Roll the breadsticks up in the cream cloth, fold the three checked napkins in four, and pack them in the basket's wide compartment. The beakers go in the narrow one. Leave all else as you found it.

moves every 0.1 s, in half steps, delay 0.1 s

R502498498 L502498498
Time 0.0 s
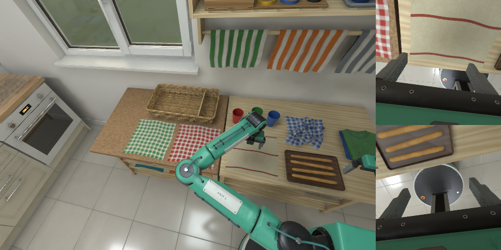C554 R662705313501600499596499471110e750661286 L556721365500600499596500472110e480678314

B500503500
B499512501
B499523503
B498534504
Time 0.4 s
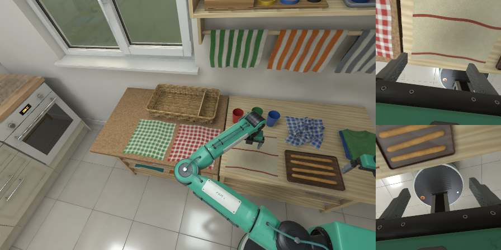C554 R658705314500600500596500472110e745661288 L552720366499600499596501472110e475678315

B497544504
B497553505
B497558506
B496562507
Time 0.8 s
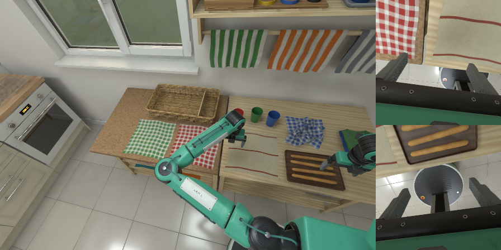C554 R633705320501600499596499473110e722661295 L527721370500600499596500473110e451678318

B496563507
B496563507
B496560506
B497556506
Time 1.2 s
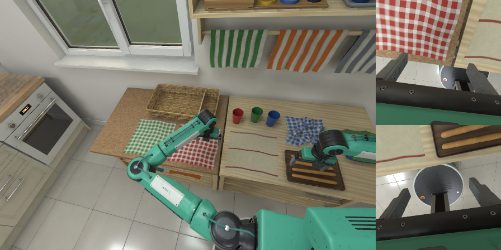C554 R604705327501600499597499475110e693661304 L496721375500600499597500475110e422678321

B497549505
R503500497 B497540504
B498530503
B499519502
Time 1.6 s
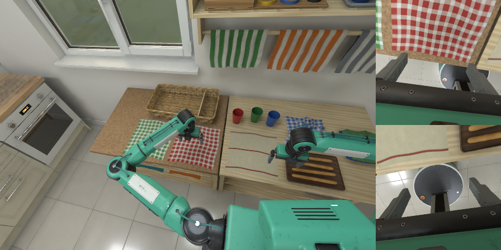C554 R584705331501600499597499476110e674661309 L476721377500600499597500477110e403678323

B500508501
hold
hold
hold
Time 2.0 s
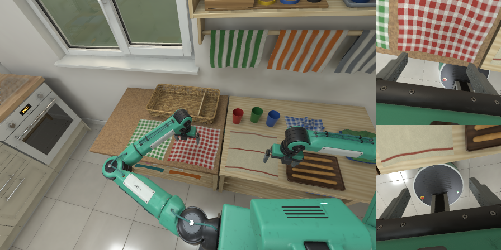C554 R583705331501600499597499477110e672661309 L475721378500600499597500477110e401678323

hold
hold
hold
hold
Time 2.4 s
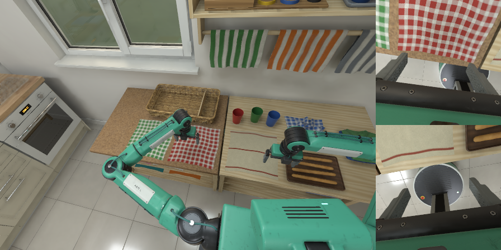C554 R583705331501600499597499477110e672661310 L474721378500600499597500477110e401678323

R505500497500498500500
R507504496500496500496
R514508497500492500500
R520510498500486500493
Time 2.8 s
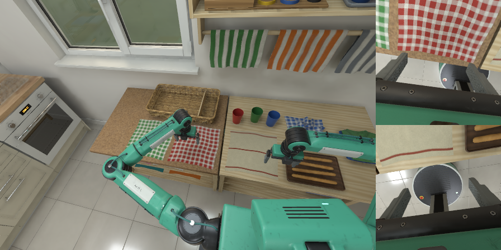C554 R584706331501600499598499480106e673662309 L474721378500600499597500477110e401678323

R528514496500482500500
R534518495500476500495
R542522495502472500500
R548524494502470500493
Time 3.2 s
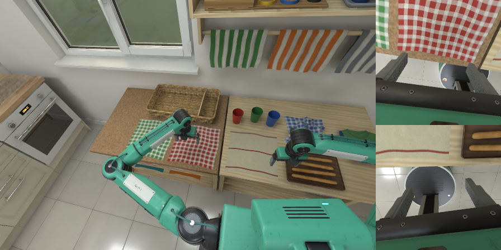C554 R591711331501600500600499498097e679666304 L474721378500600499597500477110e401678323

R552524493500468500500
R552524495500466500494
R552524495500466500500
R552524495500466500494
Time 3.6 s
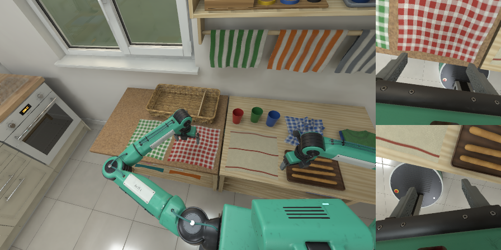C554 R603716330501600500597500523084e687672294 L474721378500600499597500477110e401678323

R552522495500466500500
R552522495500468500493
R552524493500468500500
R552524493502466500494
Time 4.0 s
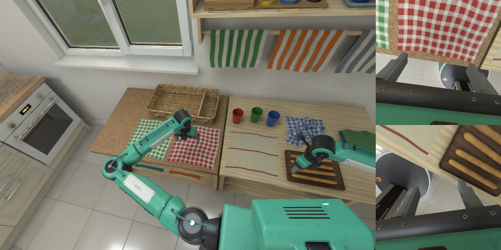C554 R614722329500600499588500547071e694677283 L474721378500600499597500477110e401678323

R550524495502466500500e524510452
R550524495500466500494e519506455
R550524495500466498500
R550526495502468500494
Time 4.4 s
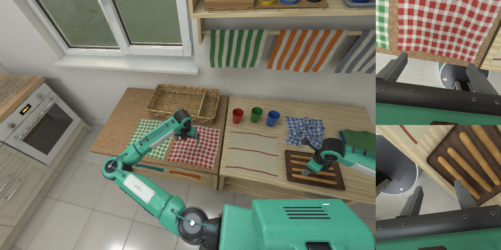C554 R625727329500600500572500569059e699679273 L474721378500600499597500477110e401678323

R550528495500468500500
R550528493500466500493
R546530494500466500500
R544534495500466500495
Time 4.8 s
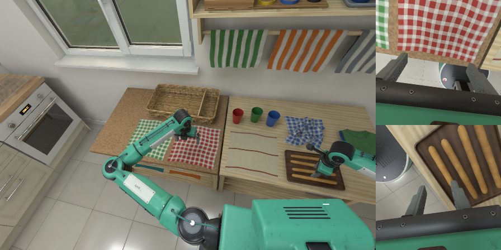C554 R636734328499600500552501585046e702681263 L475721378500600499597500477110e401678323

R542536497502468498500
R538536496502468500495
R530536496500472500500
R520534496500478500500
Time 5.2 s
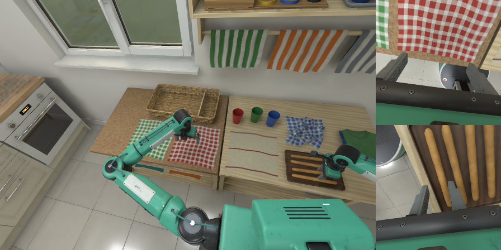C554 R644743327499600500531501595036e704684256 L475721378500600499597500477110e401678323

R512528497502488500500
R506522499502496500497
R504514499
R502508498
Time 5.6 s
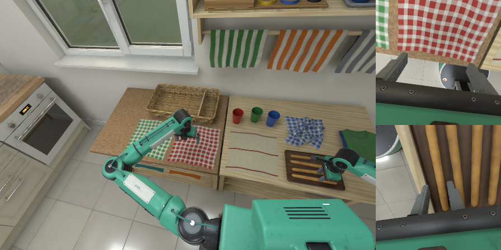C554 R646748327500600500525500597033e704685254 L475721378500600499597500477110e401678323

R500504498
hold
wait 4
R499496496
hold
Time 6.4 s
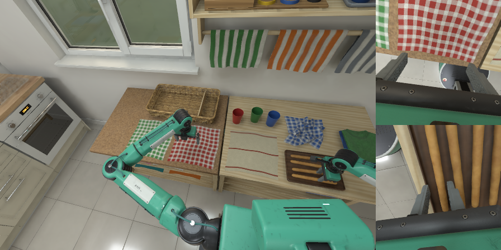C554 R646749327500600500525500597033e704685254 L475721378500600499597500477110e401678323

R500498498
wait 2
R500508498
R500518500
R500526500
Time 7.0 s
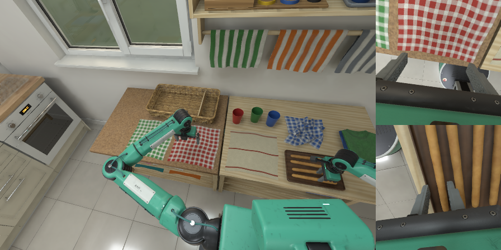C554 R646750327500600500525500597033e704686255 L475721378500600499597500477110e401678323

R500532500e496506511
R500536500e498506509
R500534500
R500528498500500500500
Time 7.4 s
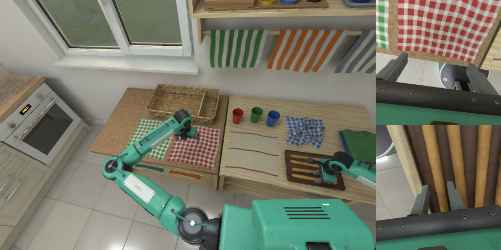C554 R646757328500600500525500597033e703688256 L475721378500600499597500477110e401678323

R502522498
hold
R500502498
R500498498500500500497
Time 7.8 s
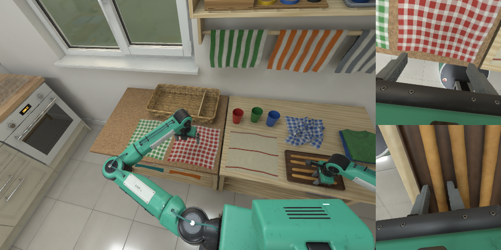C554 R646761328500600500525500597033e703689256 L475721378500600499597500477110e401678323

hold
R500498500500500500497
hold
R500500498500500500497
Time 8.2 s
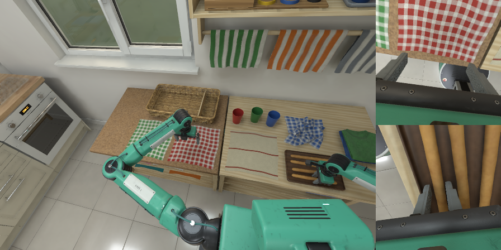C554 R646761328500600500525500597027e703689256 L475721378500600499597500477110e401678323

hold
R500498498500500500497
hold
R500498498500500500497
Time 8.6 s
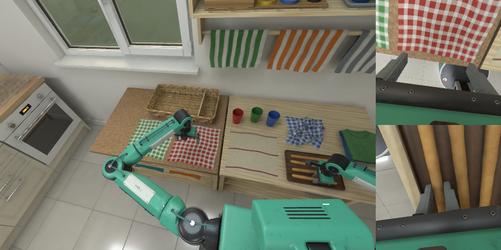C554 R646761328500600500525500597021e703689256 L475721378500600499597500477110e401678323

hold
hold
hold
R500492500
R496482501
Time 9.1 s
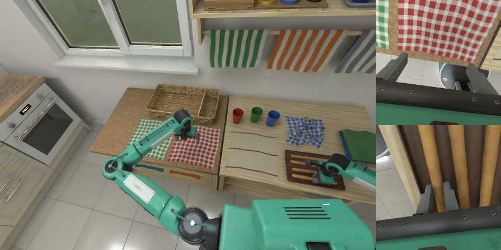C554 R646761328500600500525501597020e703689256 L475721378500600499597500477110e401678323

R487468507
R477458515
R460456531
R443460541
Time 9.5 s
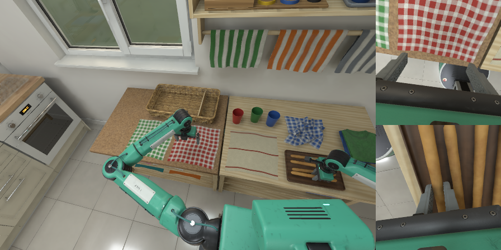C554 R641753332500600500525500597020e702688263 L475721378500600499597500477110e401678323

R431466550e472496588
R425472553e465494593
R425480553
R423486553
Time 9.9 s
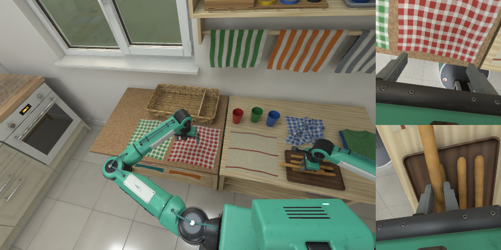C554 R625747343500600499525501597020e694687282 L475721378500600499597500477110e401678323

R424490555
R424494555
R423498553
R425502553e440500572
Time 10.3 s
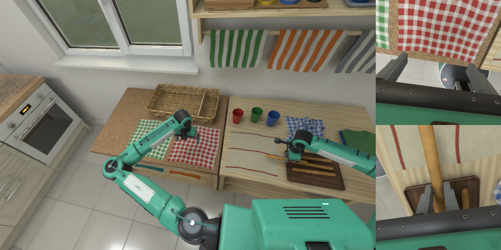C554 R608746356500600499525501597020e682689300 L474721378500600499597500477110e401678323

R426506555
R426508555
R425514553
R427518552
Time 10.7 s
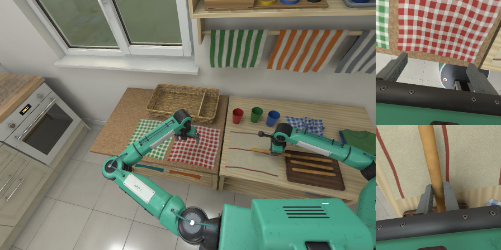C554 R591748369500600499525501597020e667690315 L474721378500600499597500477110e401678323

R430526548
R438532544
R454536532
R470538521e461514519
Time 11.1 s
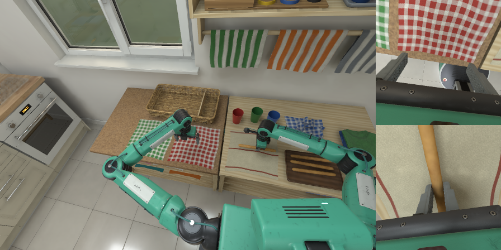C554 R577756379500600499525501597020e652695324 L474721378500600499597500477110e401678323

R486530511e479510509
R497518503
R502510498
R502508498
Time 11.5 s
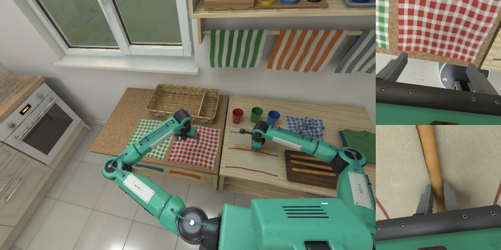C554 R575761380500600499525501597020e649696325 L474721378500600499597500477110e401678323

R502506498
R502504498
R502502498
hold
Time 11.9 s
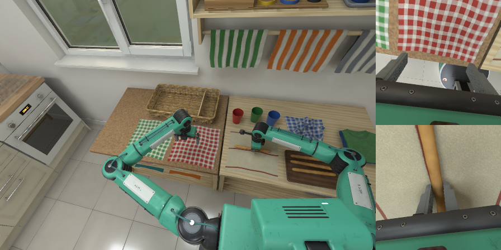C554 R575762380500600500525500597020e649697325 L474721378500600499597500477110e401678323

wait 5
R503498497
hold
hold
hold
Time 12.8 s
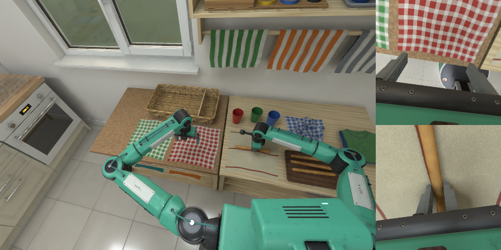C554 R575762380500600500525500597020e650697325 L474721378500600499597500477110e401678323

R500498498500500500506
hold
hold
hold
R502486498
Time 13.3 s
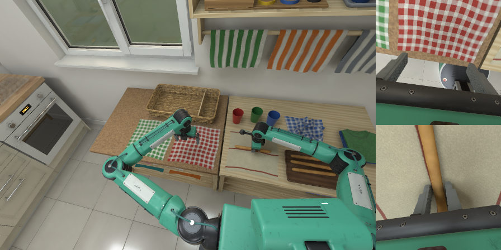C554 R575762380500600499525501597026e649697325 L474721378500600499597500477110e401678323

R502466498
R503458497
R505470495
R516476490
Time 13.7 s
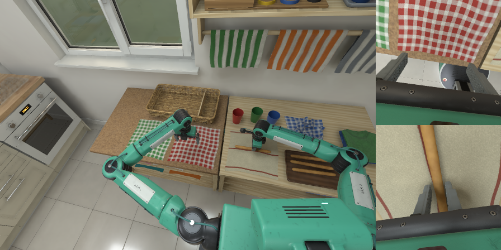C554 R575756380500600500525500597026e651694325 L474721378500600499597500477110e401678323

R533474481
R551472469
R567472459e562482464
R576476455500498500503
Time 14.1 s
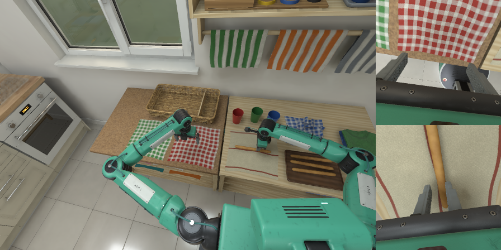C554 R584751375500600500525500597026e661691319 L474721378500600499597500477110e401678323

R580482452
R582486452500498500500
R584488451
R584490451498498500500
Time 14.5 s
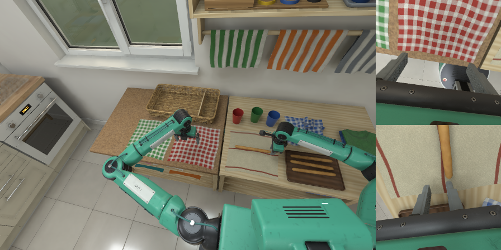C554 R602747365500600501524500597029e677689306 L474721378500600499597500477110e401678323

R584492451e558488434
R584496451500498500500e556486429
R584498451
R583502449500498500500
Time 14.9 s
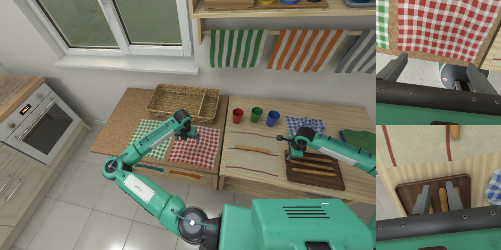C554 R620746355500600500522500598029e690687289 L474721378500600499597500477110e401678323

R583504449
R582508452500498498503
R580512454
R571518458498498500500
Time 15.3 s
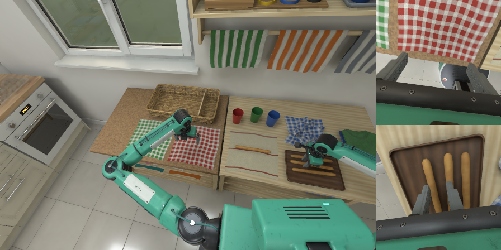C554 R638747344500600500521500598032e699687271 L475721378500600499597500477110e401678323

R556524466
R536524478
R518522488
R507518494
